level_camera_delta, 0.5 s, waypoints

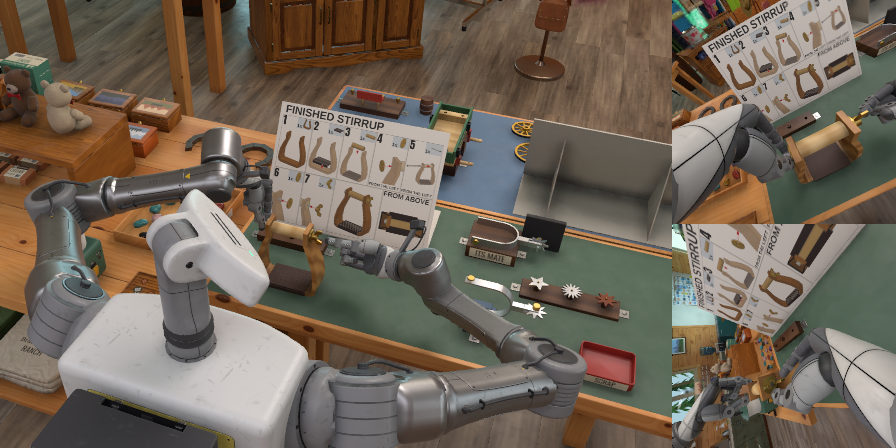R 21 1031 1208, -97 -14 19, 3 71 70, 10, tips 16 32 134, 16 69 136, 7 47 80, -11 43 71. L -131 1023 1259, 10 97 -24, -31 -20 -93, 0, tips 17 -43 133, 17 -65 135, 7 -49 67, -11 -47 60. Base. Camera 1183, 2 63 78, 100 -3 0

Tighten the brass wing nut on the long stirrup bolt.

R478500508497501502500t500499500i499500499m500500500r501501500 L500500500t502462479i510547469m500500500r500500500 B500500500
